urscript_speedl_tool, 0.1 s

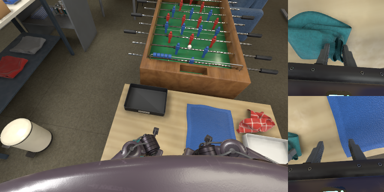R 212 721 81, -6 100 3, 90 7 -43, 58. L 33 771 116, 6 100 -3, 90 -7 -43, 30. Base. Camera 815, 0 85 53, 100 0 0

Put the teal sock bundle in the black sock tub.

speedl(in_tool([0.000, 0.000, 0.000, 0.00, 0.00, 0.00]), a=5) # right
rq_move(120) # right
speedl(in_tool([-0.003, -0.010, -0.093, 0.00, 0.00, 0.00]), a=5) # left
rq_move(186) # left
set_base([0.000, 0.000, 0.00])
